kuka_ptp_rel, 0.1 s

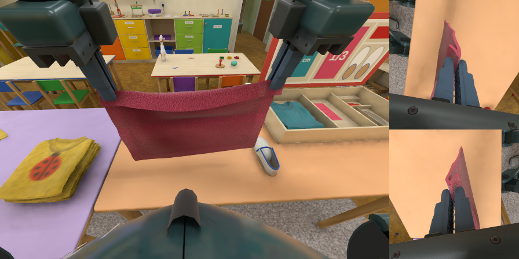R joints 125 46 -83 113 -62 105 -21, 356 -170 322, 14 1 -99, -99 -5 -14, 4. L joints 144 39 -104 115 -51 92 -15, 335 132 321, 14 1 -99, 99 6 14, 4. Torso joints 255. Base. Head -3 45. Camera 110 -4 446, 71 -4 -71, -5 -100 0

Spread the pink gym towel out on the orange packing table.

R: PTP_REL {A1 -0.94, A2 -1.35, A3 -0.47, A4 -2.46, A5 -1.49, A6 -0.06, A7 -1.44}
R: GRIP(0.0)
L: PTP_REL {A1 -1.29, A2 0.03, A3 -0.50, A4 -1.86, A5 -1.70, A6 0.22, A7 -1.81}
L: GRIP(0.0)
